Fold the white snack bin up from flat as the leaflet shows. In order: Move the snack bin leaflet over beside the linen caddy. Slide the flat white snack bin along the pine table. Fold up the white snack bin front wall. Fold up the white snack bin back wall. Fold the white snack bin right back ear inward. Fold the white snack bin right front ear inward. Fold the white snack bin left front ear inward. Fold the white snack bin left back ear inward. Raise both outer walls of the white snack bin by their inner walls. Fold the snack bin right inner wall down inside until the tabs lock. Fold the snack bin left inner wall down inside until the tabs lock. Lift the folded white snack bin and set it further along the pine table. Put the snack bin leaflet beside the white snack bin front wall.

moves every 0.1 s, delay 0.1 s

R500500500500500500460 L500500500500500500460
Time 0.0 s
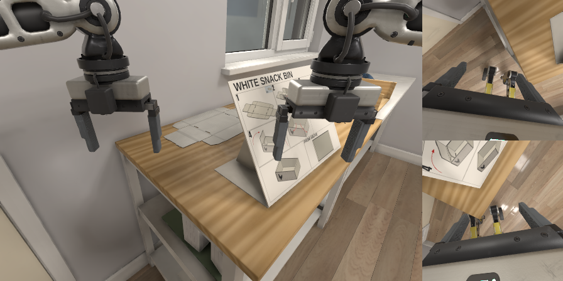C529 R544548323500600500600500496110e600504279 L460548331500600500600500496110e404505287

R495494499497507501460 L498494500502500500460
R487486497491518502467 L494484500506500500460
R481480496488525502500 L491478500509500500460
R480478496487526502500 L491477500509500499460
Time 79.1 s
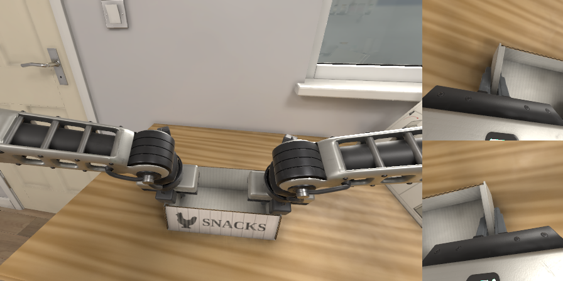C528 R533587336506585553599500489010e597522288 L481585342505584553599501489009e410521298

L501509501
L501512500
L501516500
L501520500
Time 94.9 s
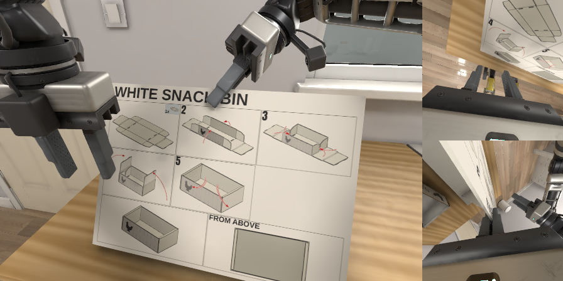C529 R499527330436572473479450416003e578498288 L458542305500600509600500495044e392506277

R501507500
R500505500
hold
hold
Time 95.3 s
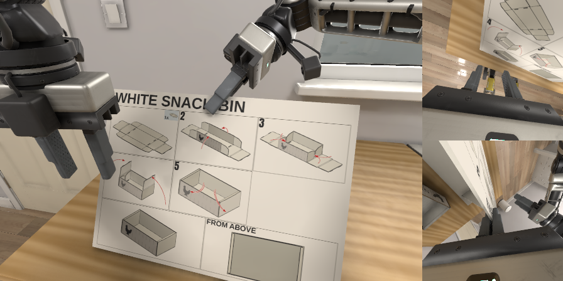C529 R499529330435571473480450416003e579499288 L458542305500600509600500495044e392506277

hold
R500499500500500500500
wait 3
R500500500500500500540
R500500500500500500540
R501501500500501499530
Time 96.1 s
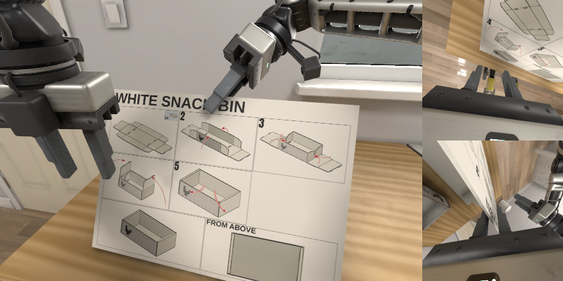C529 R499529330435571473480450416035e579499288 L458542305500600509600500495044e392506277

hold
R500500499500500500500
hold
R503497501
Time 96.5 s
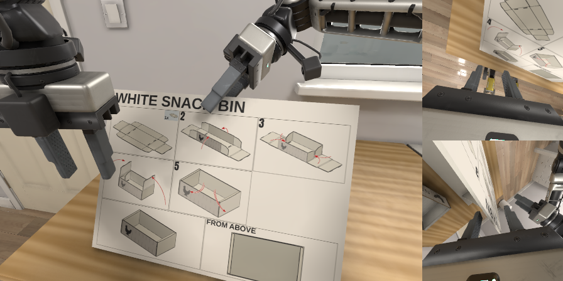C529 R499529330436572474479450416050e579499288 L458542305500600509600500495044e392506277

R509490504
R515478506
R518463507
R516458504
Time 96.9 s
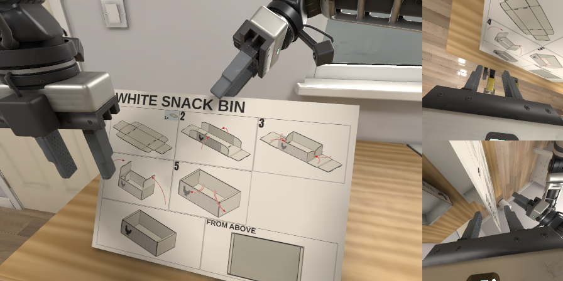C529 R504522332436572474479450416050e579498288 L458542305500600509600500495044e392506277

R511466493
R508477480
R510486467e527487478
R511493466e529490477
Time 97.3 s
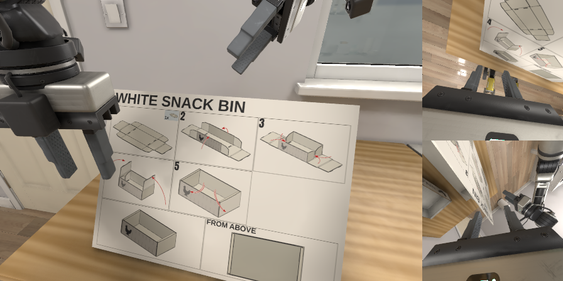C529 R510508324436572474479450416050e583492282 L458542305500600509600500495044e392506277

R507498480
hold
hold
hold
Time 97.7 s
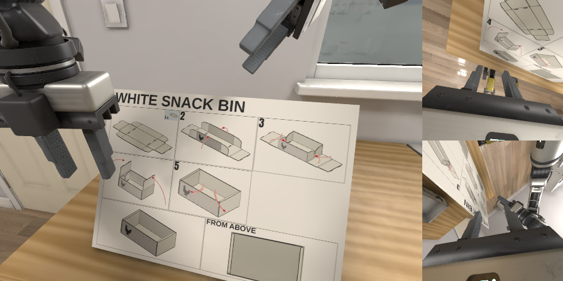C529 R512507319436572474479450416050e587491278 L458542305500600509600500495044e392506277

hold
hold
hold
hold
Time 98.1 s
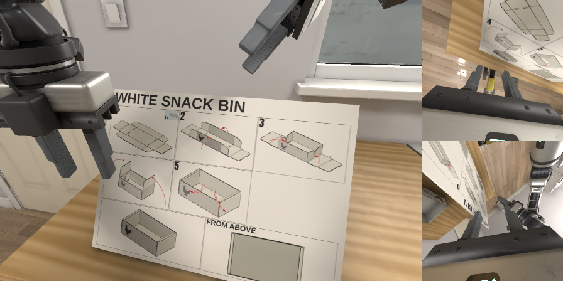C529 R511507319436572474479450416050e587491278 L458542305500600509600500495044e392506277

hold
hold
hold
hold
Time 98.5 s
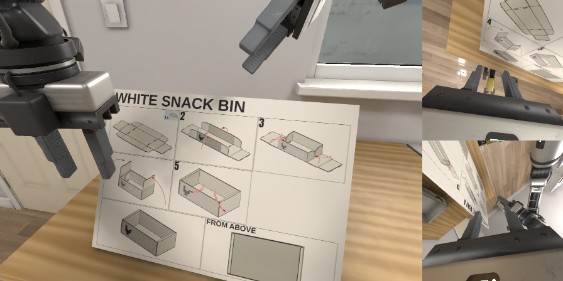C529 R511507319436572474479450416050e587491278 L458542305500600509600500495044e392506277

done
